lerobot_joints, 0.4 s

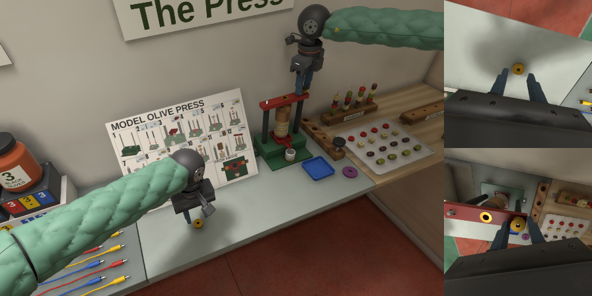R joints 123 35 -115 83 -64 89 19, 873 -217 241, -1 0 -100, 38 -92 0, 37. L joints 124 50 -125 118 105 -73 59, 678 239 53, 0 0 -100, 0 100 0, 40. Torso joints 561. Base. Camera 238 300 725, 69 -24 -69, -38 -92 -6
{"right_j1.pos": 122.8, "right_j2.pos": 35.1, "right_j3.pos": -114.8, "right_j4.pos": 83.0, "right_j5.pos": -63.6, "right_j6.pos": 89.0, "right_j7.pos": 19.5, "right_grip.pos": 34, "left_j1.pos": 123.7, "left_j2.pos": 49.7, "left_j3.pos": -125.0, "left_j4.pos": 118.1, "left_j5.pos": 104.9, "left_j6.pos": -73.2, "left_j7.pos": 59.4, "left_grip.pos": 36, "t1.pos": 561.3, "forward.pos": 0.0, "left.pos": 0.0, "turn_left.pos": 0.0}

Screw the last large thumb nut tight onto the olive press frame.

{"right_j1.pos": 119.9, "right_j2.pos": 36.3, "right_j3.pos": -110.0, "right_j4.pos": 83.4, "right_j5.pos": -66.9, "right_j6.pos": 91.0, "right_j7.pos": -31.0, "right_grip.pos": 34, "left_j1.pos": 123.7, "left_j2.pos": 49.7, "left_j3.pos": -125.0, "left_j4.pos": 118.1, "left_j5.pos": 104.9, "left_j6.pos": -73.2, "left_j7.pos": 59.4, "left_grip.pos": 36, "t1.pos": 561.7, "forward.pos": 0.0, "left.pos": 0.0, "turn_left.pos": 0.0}
